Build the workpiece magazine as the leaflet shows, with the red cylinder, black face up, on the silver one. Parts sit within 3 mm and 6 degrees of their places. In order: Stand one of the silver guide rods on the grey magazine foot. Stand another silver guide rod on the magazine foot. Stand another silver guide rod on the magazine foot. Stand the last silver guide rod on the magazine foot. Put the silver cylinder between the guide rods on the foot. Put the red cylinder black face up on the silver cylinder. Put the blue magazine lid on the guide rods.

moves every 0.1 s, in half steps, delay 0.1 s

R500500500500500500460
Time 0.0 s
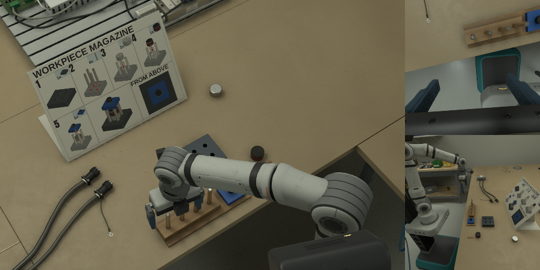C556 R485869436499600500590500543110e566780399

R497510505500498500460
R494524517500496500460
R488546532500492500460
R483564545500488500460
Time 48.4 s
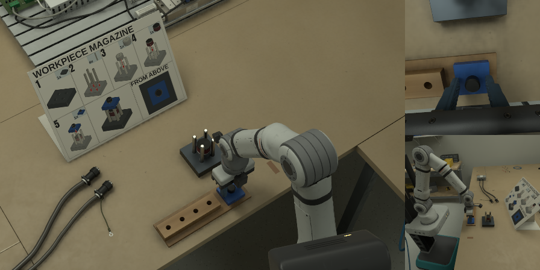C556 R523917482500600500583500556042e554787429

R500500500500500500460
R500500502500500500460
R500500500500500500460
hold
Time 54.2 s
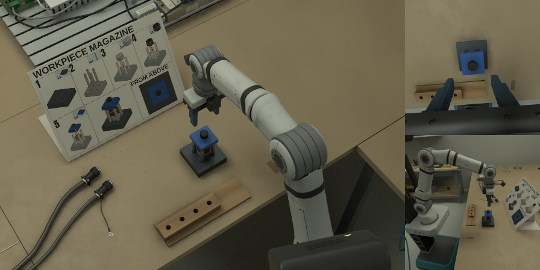C556 R504873512500600500583500556060e550790434

done
